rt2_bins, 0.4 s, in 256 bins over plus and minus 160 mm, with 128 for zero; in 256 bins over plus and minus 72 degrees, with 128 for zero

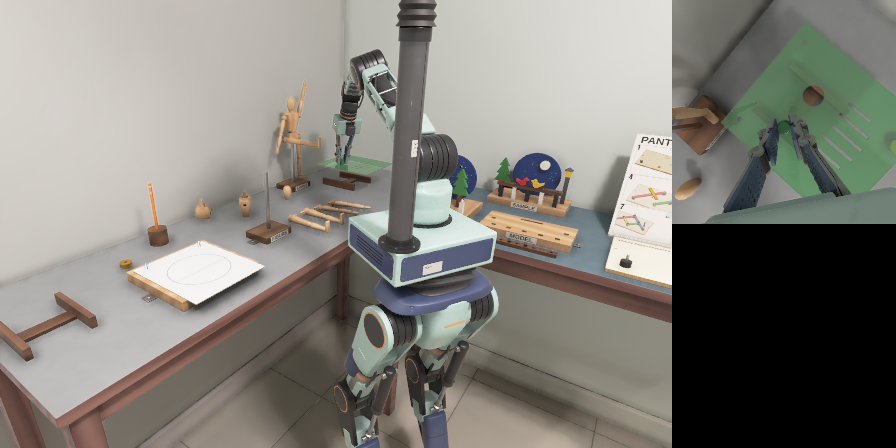R 751 -138 996, 30 -3 -95, -9 -100 0, 19. Base. Camera -760 610 1438, 83 -40 -40, -43 -90 1

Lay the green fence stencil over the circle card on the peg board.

0 119 125 133 128 128 128 255 128 128 128
